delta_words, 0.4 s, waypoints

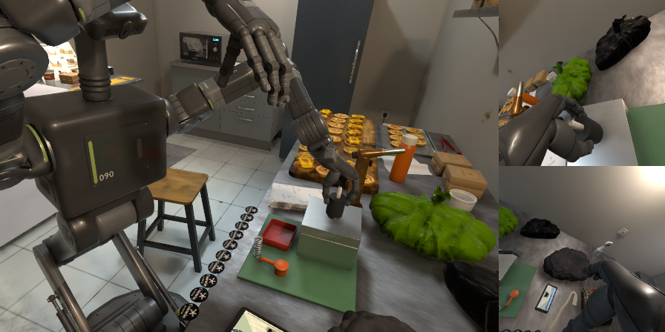R 9 105 466, 0 100 0, 78 0 -62, 96, tips 15 -12 123, 21 106 124, 4 106 125, -13 107 122, -28 104 102. L 265 433 665, -1 100 -1, -99 -1 -11, 38, tips 14 -20 124, 24 -73 125, 7 -73 125, -10 -41 57, -22 -41 52. Base. Camera 606, 3 46 89, 100 -7 0

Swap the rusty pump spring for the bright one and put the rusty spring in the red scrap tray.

R right 0 tipaway 0 L right 1 up 1 tipaway 1 ccw 55 close 15t503478495i499512497m500511496r499499499l500500500 B500500500
